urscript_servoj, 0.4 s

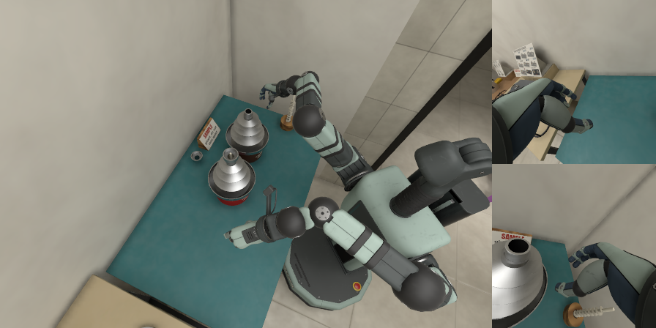R joints 139 9 -104 118 -55 -2 32, 226 -622 300, 24 -3 -97, 8 -100 5, 43, tips 13 9 105, 20 66 106, 5 64 105, -8 33 55. L joints 145 -3 67 72 57 -23 10, 533 -101 411, 5 -37 -93, -99 -11 -1, 32, tips 13 -9 105, 13 -69 106, 6 -37 62, -8 -34 55. Torso joints 629. Base. Camera 599 99 1135, -19 -47 -86, -94 34 2
servoj([2.4337, 0.1485, -1.8199, 2.0640, -0.9518, -0.0390, 0.5599]) # right
rq_move(119) # right
set_thumb([0.013, 0.009, 0.105]) # right
set_index([0.020, 0.066, 0.106]) # right
set_middle([0.005, 0.064, 0.105]) # right
set_ring([-0.008, 0.033, 0.055]) # right
servoj([2.5339, -0.0530, 1.1718, 1.2632, 1.0005, -0.4039, 0.1753]) # left
rq_move(154) # left
set_thumb([0.013, -0.009, 0.105]) # left
set_index([0.013, -0.069, 0.106]) # left
set_middle([0.006, -0.037, 0.062]) # left
set_ring([-0.008, -0.034, 0.055]) # left
set_torso([0.629])
set_base([0.000, 0.000, 0.0000])

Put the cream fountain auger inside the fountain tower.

servoj([2.5029, 0.3291, -1.9647, 2.0780, -0.9429, 0.0336, 0.2723]) # right
rq_move(169) # right
set_thumb([0.013, 0.021, 0.104]) # right
set_index([0.020, 0.056, 0.105]) # right
set_middle([0.005, 0.056, 0.104]) # right
servoj([2.5325, -0.0509, 1.1721, 1.2671, 0.9996, -0.4004, 0.1768]) # left
rq_move(155) # left
set_thumb([0.012, -0.009, 0.105]) # left
set_index([0.012, -0.070, 0.106]) # left
set_torso([0.630])
set_base([0.000, 0.000, 0.0002])
